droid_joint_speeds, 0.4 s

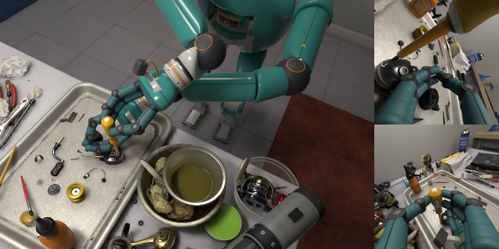R joints 146 19 -102 46 -122 84 7, 784 -21 906, 75 -47 -47, -56 -82 -7, 17, tips 0 -18 145, 12 15 146, -12 16 146. L joints 116 35 -77 70 -155 34 36, 796 -94 782, 81 -46 -35, 1 -60 80, 0, tips 0 7 145, 12 -1 145, -12 -2 146. Torso joints 231. Camera 1026 223 1375, -55 -20 -81, -46 88 9

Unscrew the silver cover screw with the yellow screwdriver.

[-0.02, 0.00, -0.01, 0.02, -0.01, 0.00, 0.03, 0.99, 0.000, 0.000, 0.000, 0.000, 0.000, 0.000, 0.000, 0.000, 0.000, 0.00, 0.00, 0.00, 0.00, 0.00, 0.00, 0.00, 1.00, 0.000, 0.000, 0.000, 0.000, 0.000, 0.000, 0.000, 0.000, 0.000, 0.000]
